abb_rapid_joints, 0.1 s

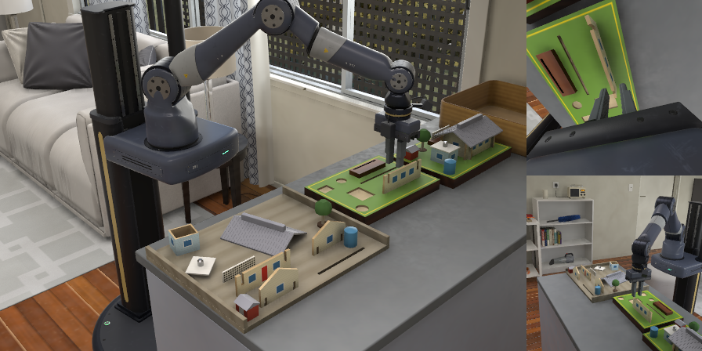R joints -25 63 48 0 69 -54, 618 260 119, 0 0 -100, 98 -18 0, 22. Torso joints 544. Base. Camera 1328 -1075 822, -59 68 -44, 76 64 -3
MoveAbsJ [-25.0,63.0,48.0,-0.2,68.8,-54.5], vmax, fine, tool0;
g_MoveTo 22.1;
Set_torso [544.5];
Set_base [0.0,0.0,0.0];

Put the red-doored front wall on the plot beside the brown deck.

MoveAbsJ [-20.5,59.4,55.2,-0.3,65.4,-58.9], vmax, fine, tool0;
Set_base [0.0,0.1,0.0];
